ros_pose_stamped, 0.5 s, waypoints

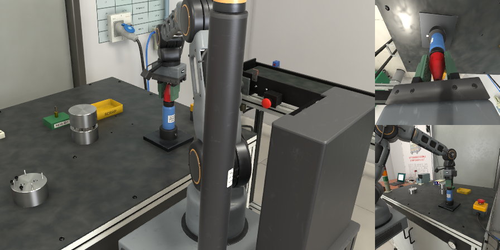R 450 -239 165, 1 -1 -100, 97 25 1, 31. Base. Camera -399 625 660, 59 -67 -44, -74 -67 3
pose: {position: {x: 0.4503, y: -0.2389, z: 0.1653}, orientation: {x: 0.612, y: 0.791, z: 0.000, w: 0.006}}
gripper: {position: 0.0309}
base: {forward: 0.0000, left: 0.0000, turn_left: 0.000}

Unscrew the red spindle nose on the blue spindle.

pose: {position: {x: 0.4505, y: -0.2375, z: 0.1653}, orientation: {x: 0.377, y: 0.926, z: -0.001, w: 0.007}}
gripper: {position: 0.0459}
base: {forward: 0.0001, left: 0.0000, turn_left: 0.000}
